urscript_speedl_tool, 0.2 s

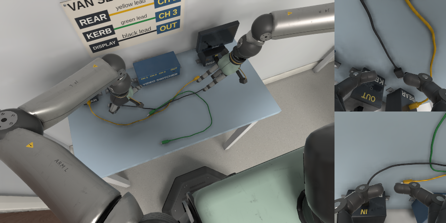R 207 752 506, -22 96 16, -81 -9 -58, 15, tips 0 -20 129, 23 102 130, 0 13 130, -23 103 129. L -212 771 388, -19 97 18, -55 4 -84, 40, tips 0 29 129, 23 -103 129, 0 -28 130, -23 -103 129. Base. Camera 824, -2 91 41, 100 3 0

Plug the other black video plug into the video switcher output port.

speedl(in_tool([-0.052, 0.101, 0.177, -0.18, 0.03, -0.39]), a=5) # right
rq_move(227) # right
set_thumb([0.000, -0.010, 0.012]) # right
set_index([0.000, 0.007, -0.009]) # right
set_middle([0.000, 0.042, 0.020]) # right
set_ring([0.000, 0.008, -0.002]) # right
speedl(in_tool([0.000, 0.000, 0.000, 0.00, 0.00, 0.00]), a=5) # left
rq_move(174) # left
set_thumb([0.000, 0.000, 0.000]) # left
set_index([0.000, 0.000, 0.000]) # left
set_middle([0.000, 0.000, 0.000]) # left
set_ring([0.000, 0.000, 0.000]) # left
set_base([0.000, 0.000, 0.00])
